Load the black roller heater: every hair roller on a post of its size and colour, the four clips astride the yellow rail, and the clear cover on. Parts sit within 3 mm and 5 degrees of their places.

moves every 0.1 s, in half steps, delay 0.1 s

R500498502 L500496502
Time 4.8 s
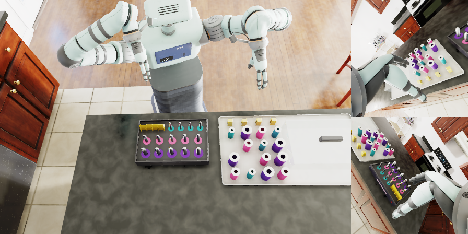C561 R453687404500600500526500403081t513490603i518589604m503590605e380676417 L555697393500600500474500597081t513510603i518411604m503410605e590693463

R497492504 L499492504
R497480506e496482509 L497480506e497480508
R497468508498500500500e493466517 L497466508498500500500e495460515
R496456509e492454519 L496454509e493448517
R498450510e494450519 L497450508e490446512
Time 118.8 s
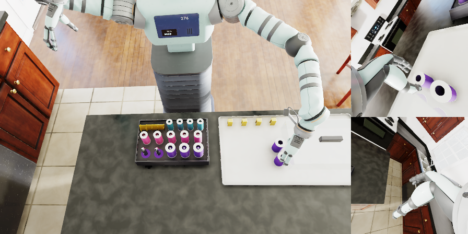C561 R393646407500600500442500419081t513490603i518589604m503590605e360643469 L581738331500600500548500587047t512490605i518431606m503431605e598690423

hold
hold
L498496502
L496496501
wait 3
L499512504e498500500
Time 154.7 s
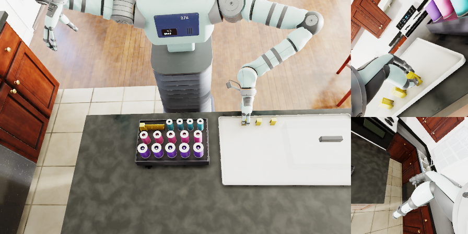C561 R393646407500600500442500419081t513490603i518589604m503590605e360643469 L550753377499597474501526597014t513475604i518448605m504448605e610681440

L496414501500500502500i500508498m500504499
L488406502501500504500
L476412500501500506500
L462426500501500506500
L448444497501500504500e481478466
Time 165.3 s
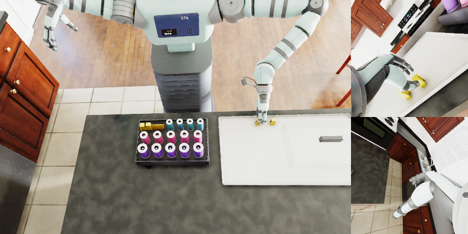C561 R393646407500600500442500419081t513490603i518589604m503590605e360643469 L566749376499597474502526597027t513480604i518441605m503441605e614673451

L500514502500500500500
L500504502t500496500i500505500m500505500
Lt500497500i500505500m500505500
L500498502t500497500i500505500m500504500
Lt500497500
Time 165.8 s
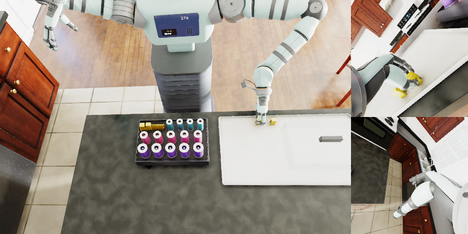C561 R393646408500600500442500419081t513490603i518589604m503590605e360643469 L566754376499597474502526596017t513476604i518447605m503447605e614675450

Li500501499m500501499
L500480502t500493498i499504498m500502499
L500452502t501488496i499507497m500504498
L498426502500500502500t501488496
L492408501501500504500t501488497i500508498m500505499
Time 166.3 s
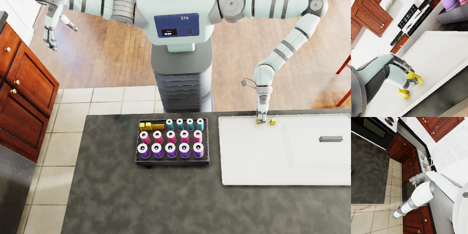C561 R393646407500600500442500419081t513490603i518589604m503590605e360643469 L566749376499597474502526597013t513475604i517449605m503449605e614673452

L484408501501500504500
L471418501501500504500
L458436499501500504500t501488496m501504498
L444452497501500506500
L428468496501500506500e486498449
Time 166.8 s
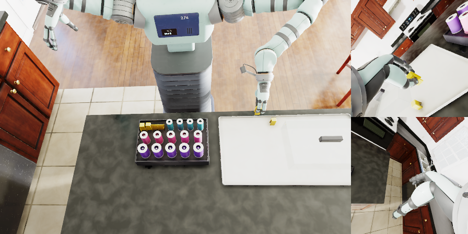C561 R393646408500600500442500419081t513490603i518589604m503590605e360643469 L560727376496597475501525597013t513475604i518449605m503449605e614664456

L415484498501500506500e476506427
L407492499501500506500e467510416
L401496498501502506500
L399496495501502506500
L399496495501500506500
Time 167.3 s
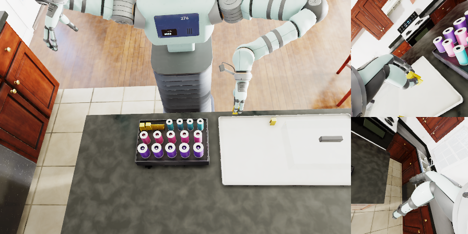C561 R393646407500600500442500419081t513490603i518589604m503590605e360643469 L536723375490597477500523597013t513474604i518449605m504449605e606666436

L401498498501500506500
L399498497501500506500
L399496497501502506500e417504427
L401496498501502506500
L401498498501500506500
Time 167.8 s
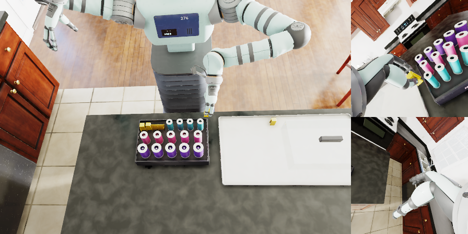C561 R393646407500600500442500419081t513490603i518589604m503590605e359642469 L507723373485596478499522598013t513474604i518449605m504449605e586669413

L401500498501500508500
L401496498501500508500
L403496496501500506500e410504467
L403496496501502506500e411504475
L403496498501502508500e410508483
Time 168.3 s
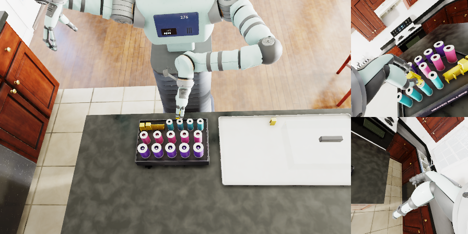C561 R392647408500600500442500419081t513490603i518589604m503590605e359643469 L478723372479596480498520598013t513474604i518449605m504449605e560671400

L409496499499500508500e415508490
L423508499499500506500e426520494
L449520500
L478534500499502504500
L496532499
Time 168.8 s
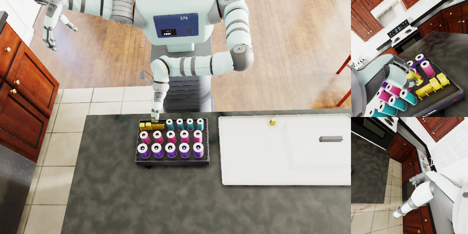C561 R392647408500600500442500419081t513490603i518589604m503590605e360643469 L455726372475595481497519598013t513474604i518449605m504449605e539675398

L502520500500500502500
L504508501
hold
hold
hold
